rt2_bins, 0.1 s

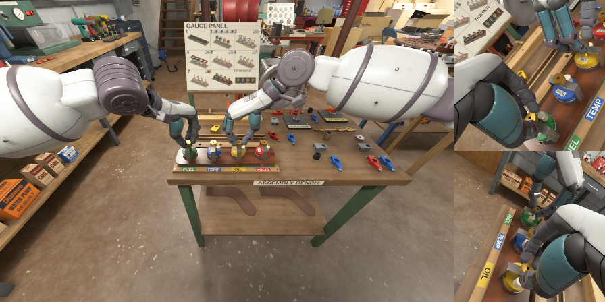R 688 -43 105, 0 5 -100, 12 99 5, 11, tips 21 43 153, 33 75 154, 8 74 154. L 686 131 104, 5 0 -100, -87 50 -5, 11, tips 22 -42 152, 34 -72 154, 9 -74 153. Base. Head 0 43. Camera 261 0 451, 73 0 -68, 0 -100 0

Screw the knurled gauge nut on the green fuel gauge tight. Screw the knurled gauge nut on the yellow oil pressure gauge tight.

0 128 128 128 129 128 103 255 128 128 128 128 128 128 128 128 128 127 128 128 129 128 104 255 128 128 128 128 128 128 128 128 128 128 128 128 128 128
